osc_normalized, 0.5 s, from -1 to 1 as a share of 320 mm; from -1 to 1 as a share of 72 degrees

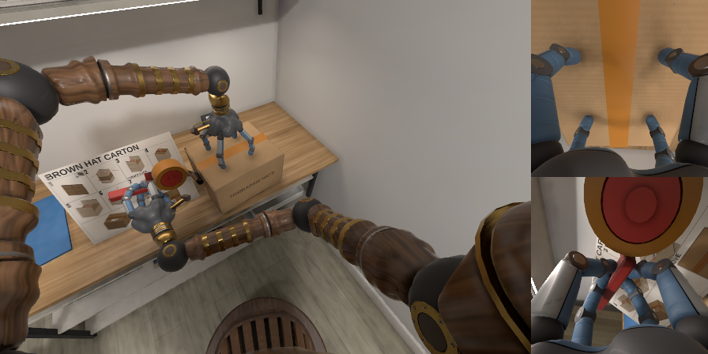R 590 329 197, 90 44 0, -23 47 -86, 19, tips 0 -18 174, 16 14 173, -5 20 175, -19 -11 175. L 739 22 192, 0 0 -100, 33 94 0, 156, tips 0 88 179, 88 0 178, 0 -88 179, -88 0 179. Base. Camera 111 -12 779, 61 -12 -78, -18 -98 0

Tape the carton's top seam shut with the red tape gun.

[-0.002, 0.006, -0.005, -0.041, -0.020, -0.005, 0.97, -0.006, -0.001, 0.001, 0.000, 0.000, 0.000, 0.008, 0.000, 0.000, 0.000, 0.000, 0.000, 0.000, 0.000, 0.000, 0.000, 0.000, 0.000, -0.60, 0.000, 0.000, 0.000, 0.000, 0.000, 0.000, 0.000, 0.000, 0.000, 0.004, 0.000, 0.003, 0.000, 0.000, 0.000]
